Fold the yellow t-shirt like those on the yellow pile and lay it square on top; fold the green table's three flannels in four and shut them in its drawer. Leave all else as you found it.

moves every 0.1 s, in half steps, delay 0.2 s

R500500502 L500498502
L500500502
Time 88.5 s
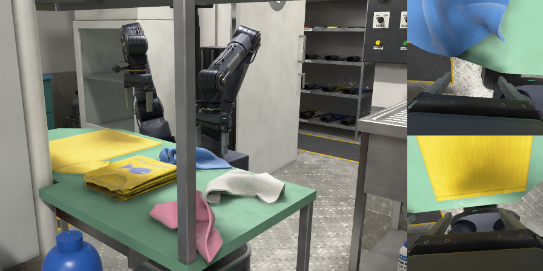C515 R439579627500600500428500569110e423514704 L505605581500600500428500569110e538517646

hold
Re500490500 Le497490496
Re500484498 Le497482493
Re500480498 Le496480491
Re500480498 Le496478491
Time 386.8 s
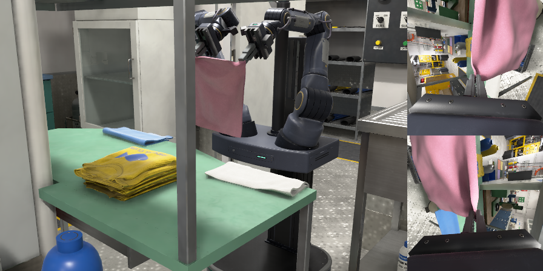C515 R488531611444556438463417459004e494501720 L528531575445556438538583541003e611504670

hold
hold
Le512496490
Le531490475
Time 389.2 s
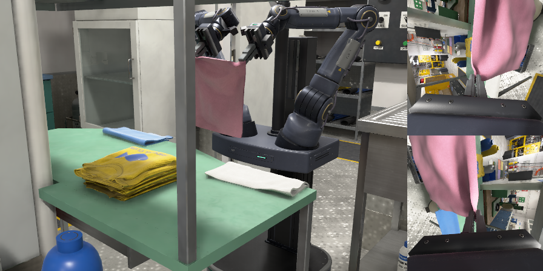C515 R488532611445556439462417458004e494501720 L529532575445557439539582542003e637498627

R503514500508500494500 L503514500506500492500
R501516502509500492500 L503516500509498492500
R501518502510500490500 L503518503511498491500
R503520500510500490500 L504520502511500491500
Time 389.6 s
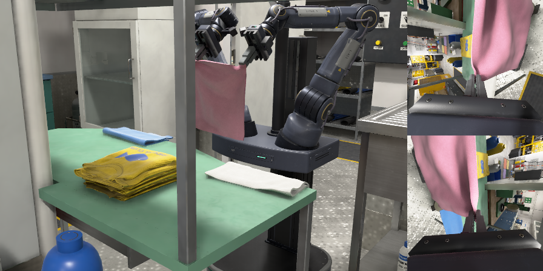C515 R489535611448562442458422453004e495500719 L529535575448563442543577546003e636497623

R503522500512500490500 L504524502512500490500
R504524502514498489500 L504526502514500489500
R503526503514498486500 L503526500514500489500
R503528503514500486500 L504528502514500486500
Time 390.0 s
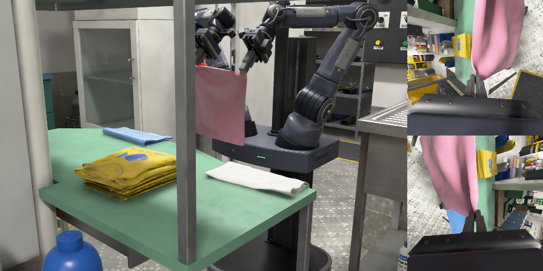C515 R489540611453571448452430447004e497498717 L530540575454572448548570553003e633496619

R504528502516500487500 L505528503517498486500
R504528502517500486500 L506528501517498486500
R504530502517500486500 L506530501517500486500
R504532502517500486500 L504534502517500486500
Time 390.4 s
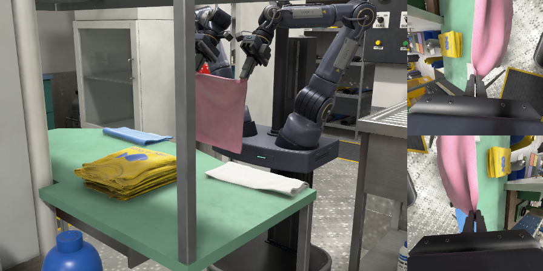C515 R490546611460580455447440440004e500497714 L530546575461581456553559560003e630495615

R501532502516500485500 L503534500514500486500
R500534500516500485500 L500536500514500486500
R499536498517500486500 L499536498517500486500
R499536498517500486500 L500536497517498486500
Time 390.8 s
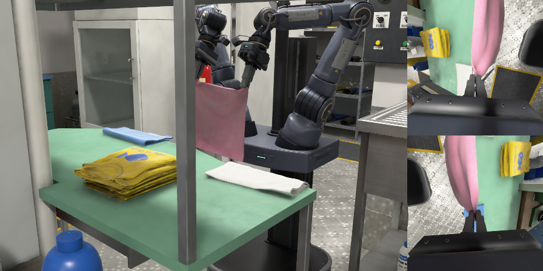C515 R490553611469589466441454434004e504494709 L531553575470589466559546567003e625495609

R500536500516498485500 L502536499516498485500
R500536500516498485500 L500536500516500485500
R496536498517500486500 L497536497517500486500
R491536492516500487500 L492536491516500487500
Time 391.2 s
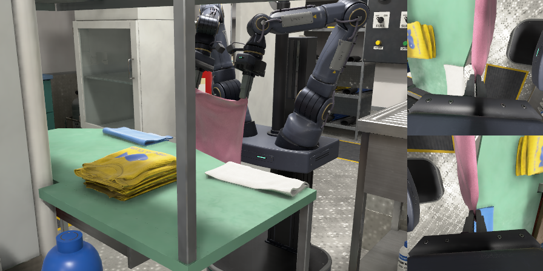C515 R490561610480595477437469429004e508491701 L531561574480595477563530572003e618495601

R483534483512500490500e521496437 L482534481511500491500
R476532473509500492500 L474532472509500492500
R469530466508500494500 L469528466508500494500
R464526462506500495500 L464526462505500493500
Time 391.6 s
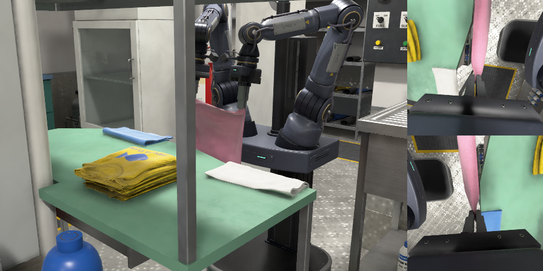C515 R487569608489599488435484426004e512490689 L528569572489599488565516574003e610496592

R463520461 L463520461500500497500
R462518459498500501500 L462516459497500503500
R462516456497500503500 L462514456
R459512456497500503500 L459514456497500503500
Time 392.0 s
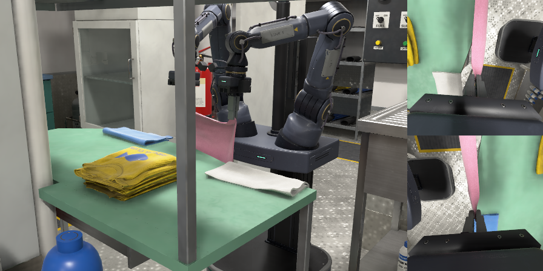C515 R478576598493599492435489425004e512493670 L519576562493599492565511575003e598501580

R458510454497500503500 L458512454497500503500
R457510453495500504500 L457510453495500504500
R457508453494500505500e489524452 L458506452494500505500
R458504454494500505500e489524455 L459504453494500505500
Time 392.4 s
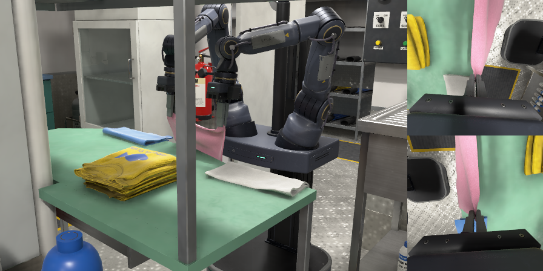C515 R470578589491599491435487425004e510496662 L511579553492599490565513575003e591505575

R459502456495500504500e486524457 L460502458494500505500
R460502458495500504500 L460502458494500505500
R463502461495500504500 L464502459495500504500
R467502462495500504500 L468502464495500504500
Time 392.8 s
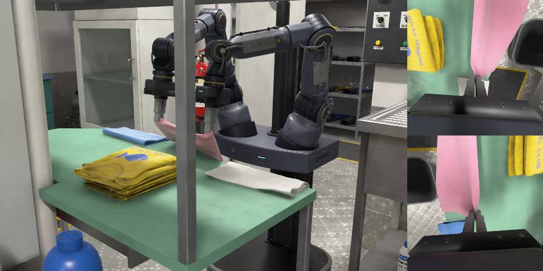C515 R461580579488598487435483426004e507501652 L502580543488598486565518574003e583510571

R471502467495500504500 L471500467495500504500
R474500472495500504500 L473500470497500503500
R477500475495500504500 L477500475497500503500
R478500476 L480500478497500503500e480522488
